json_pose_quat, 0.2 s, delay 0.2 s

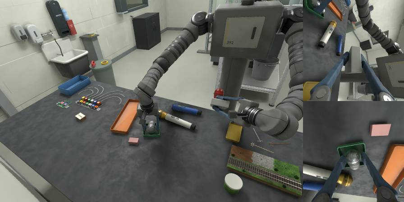R 621 -362 33, -11 -4 -99, 36 -93 0, 52. L 518 -52 186, -62 -73 -29, -56 16 81, 30. Camera 1146 -48 661, -70 -39 -60, -41 91 -11
{"right": {"position": [0.621, -0.362, 0.033], "rotation": [0.010, 0.982, 0.180, -0.057], "gripper": 0.052}, "left": {"position": [0.518, -0.052, 0.186], "rotation": [0.596, 0.646, -0.475, -0.041], "gripper": 0.030}}

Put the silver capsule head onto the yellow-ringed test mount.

{"right": {"position": [0.620, -0.363, 0.025], "rotation": [0.011, 0.982, 0.181, -0.056]}, "left": {"position": [0.518, -0.052, 0.187], "rotation": [0.598, 0.646, -0.472, -0.044], "gripper": 0.019}}
